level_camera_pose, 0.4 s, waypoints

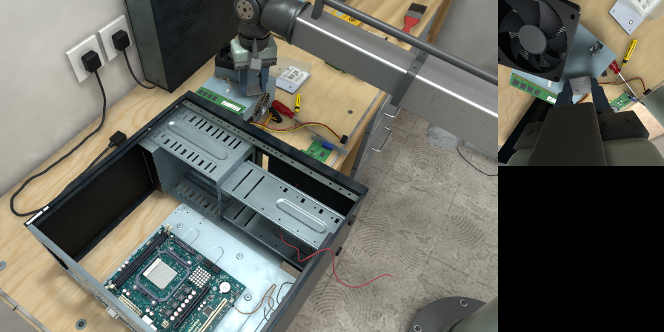R 13 652 739, -1 100 0, 98 0 21, 37. Camera 759, 0 79 61, 100 -1 0
R503663435499600500598500521037

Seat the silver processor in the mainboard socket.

R502640429476596514594519529032
